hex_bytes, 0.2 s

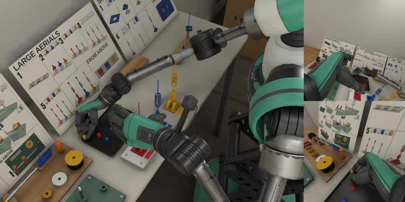R -239 1058 760, -13 76 -64, -98 0 20, 0, tips 15 35 124, 16 57 126, 6 43 69, -10 41 61, -21 40 55. L -33 710 575, -4 57 82, 98 17 -6, 96, tips 15 12 123, 21 -106 124, 4 -106 125, -13 -107 122, -28 -104 102. Base. Camera 1081, 0 76 65, 100 0 0

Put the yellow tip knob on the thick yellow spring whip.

85F7EB783800800800FFF8008008008008008008018027DE8018057ED8048077F1800800800800800800000800800800800800800800800800800800800800800800800800800
